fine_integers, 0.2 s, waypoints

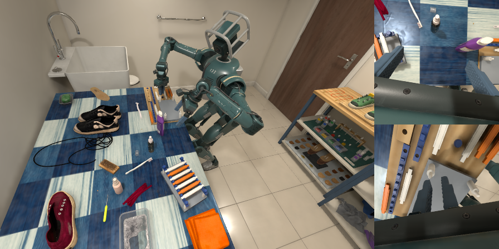R 430 -99 845, 0 1 -100, -80 -60 0, 18. L 428 369 1015, 50 -8 -86, -18 -98 -1, 110. Base. Camera 622 1001 1594, -27 -67 -69, -96 28 10
42972,-9924,84543,-28065,13947,65,1802,42797,36878,101491,29823,-2708,8078,11000,0,0,0

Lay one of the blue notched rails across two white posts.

45305,-14862,83707,-25916,17764,22,1802,42789,36899,101504,29826,-2704,8078,11000,-7,14,0
